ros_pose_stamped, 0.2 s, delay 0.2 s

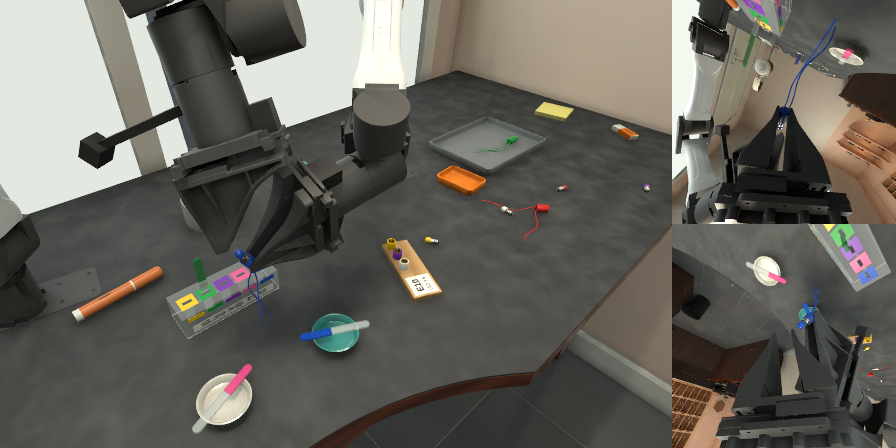R 289 -67 179, 38 10 -92, -81 51 -28, 20. L 276 -30 120, 0 -98 -20, 97 5 -24, 13. Camera 623 -146 447, -66 43 -61, 54 84 0
right_pose: {position: {x: 0.2893, y: -0.0668, z: 0.1790}, orientation: {x: -0.491, y: 0.848, z: -0.055, w: 0.192}}
right_gripper: {position: 0.0198}
left_pose: {position: {x: 0.2757, y: -0.0302, z: 0.1205}, orientation: {x: 0.473, y: 0.612, z: -0.500, w: 0.389}}
left_gripper: {position: 0.0129}

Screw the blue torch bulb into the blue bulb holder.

right_pose: {position: {x: 0.2911, y: -0.0682, z: 0.1783}, orientation: {x: -0.721, y: 0.684, z: 0.033, w: 0.105}}
left_pose: {position: {x: 0.2757, y: -0.0302, z: 0.1204}, orientation: {x: 0.473, y: 0.612, z: -0.500, w: 0.389}}
left_gripper: {position: 0.0029}
